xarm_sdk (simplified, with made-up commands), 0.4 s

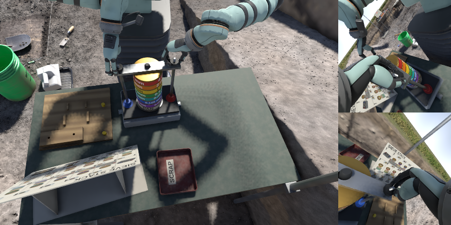R 443 -44 1035, 1 0 -100, 97 -23 1, 4, tips 2 41 98, 18 57 106, 3 60 106. L 416 150 1033, 0 0 -100, 19 98 0, 21, tips 22 -23 104, 18 -59 105, 3 -55 105. Base. Camera 900 89 1587, -46 6 -89, 4 100 4
right.set_servo_cartesian([443.3, -44.1, 1034.6, 179.6, -0.1, 76.5])
right.set_gripper_position(44)
right.move_thumb(1.8, 41.5, 97.9)
right.move_index(18.2, 56.8, 105.6)
right.move_middle(3.5, 59.7, 105.5)
left.set_servo_cartesian([416.3, 150.3, 1033.3, -179.8, 0.0, 169.3])
left.set_gripper_position(223)
left.move_thumb(21.9, -22.9, 104.3)
left.move_index(18.2, -58.5, 105.4)
left.move_middle(2.6, -54.7, 105.3)
base.move(0.0, 0.0, 0.0)

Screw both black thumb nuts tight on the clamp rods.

right.set_servo_cartesian([439.4, -39.5, 1033.9, 179.8, -0.1, 76.4])
right.set_gripper_position(517)
right.move_thumb(17.2, 1.7, 103.9)
right.move_index(18.2, 65.0, 105.6)
right.move_middle(3.5, 64.5, 105.7)
left.set_servo_cartesian([415.7, 150.9, 1033.4, -179.8, 0.1, 168.7])
left.set_gripper_position(323)
left.move_thumb(17.7, -16.6, 104.2)
left.move_index(18.1, -64.2, 105.1)
left.move_middle(2.6, -61.3, 105.0)
base.move(0.0, 0.1, 0.0)
